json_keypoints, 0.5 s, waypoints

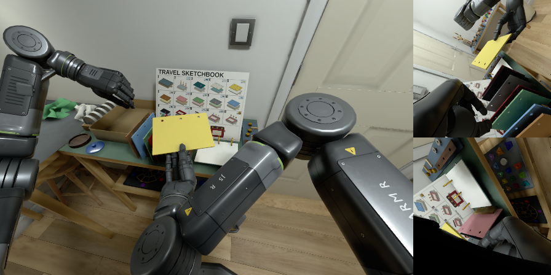R 414 90 985, 92 23 32, 34 -5 -94, 0, tips 15 39 124, 20 53 126, 5 52 124, -13 49 122, -27 51 110. L 562 299 1028, 36 -21 -91, 18 97 -16, 1, tips 15 -35 125, 16 -59 126, 6 -43 74, -10 -40 66, -21 -39 60. Base. Head 4 33. Camera 171 9 1260, 73 6 -68, 7 -100 -1
{"right": {"points": [303.7, 62.1, 946.6, 410.7, 90.6, 993.9, 417.4, 89.6, 975.1], "thumb": [15.0, 39.0, 123.9], "index": [20.0, 53.3, 125.6], "middle": [4.8, 51.9, 124.1], "ring": [-12.6, 48.6, 121.6], "little": [-27.2, 51.1, 109.5]}, "left": {"points": [518.8, 323.9, 1137.3, 564.2, 308.7, 1026.8, 560.5, 288.4, 1030.1], "thumb": [15.2, -35.1, 124.7], "index": [15.8, -58.8, 125.8], "middle": [6.4, -43.2, 74.1], "ring": [-9.7, -40.1, 65.9], "little": [-20.9, -38.7, 59.8]}, "base": [0.0, 0.0, 0.000], "head": [0.068, 0.571]}

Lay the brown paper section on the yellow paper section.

{"right": {"points": [289.1, 77.6, 970.7, 407.0, 76.1, 995.2, 409.2, 70.7, 976.1], "thumb": [15.3, 55.2, 117.8], "index": [19.6, 41.3, 120.9], "middle": [4.0, 50.2, 122.9], "ring": [-11.6, 46.3, 120.1], "little": [-27.1, 51.1, 109.5]}, "left": {"points": [526.1, 317.3, 1074.7, 577.8, 321.7, 966.0, 575.2, 300.4, 966.0], "thumb": [15.4, -35.4, 124.8], "index": [15.2, -59.0, 125.9], "middle": [6.4, -43.2, 73.5], "ring": [-9.8, -40.3, 65.6], "little": [-21.6, -39.6, 58.6]}, "base": [-0.2, 0.4, 0.000], "head": [0.067, 0.575]}
